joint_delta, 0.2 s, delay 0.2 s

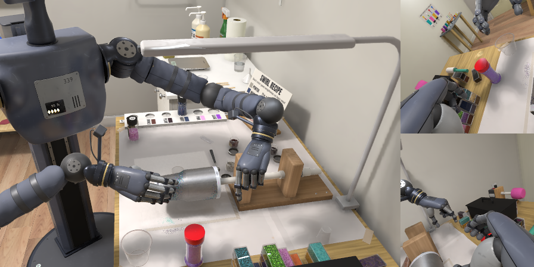R joints 45 27 -69 122 7 -46 105, 459 115 212, 7 86 -51, 97 7 25, 61, tips 15 9 125, 21 84 125, 4 85 125, -13 85 122, -28 87 109. L joints 50 48 -31 82 90 -81 -54, 589 296 177, 12 -4 -99, -34 94 -8, 49, tips 15 -3 124, 15 -90 125, 6 -43 74, -10 -40 66, -21 -39 60. Torso joints 661. Base. Camera 1021 -251 811, -63 54 -56, 64 77 3

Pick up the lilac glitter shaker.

R500500500500500501500499t500500500i500500500m500501500r500500500l500500500 L558385414499438453552499t500499500i500500500m500500499r500501500l500500500 B500500500
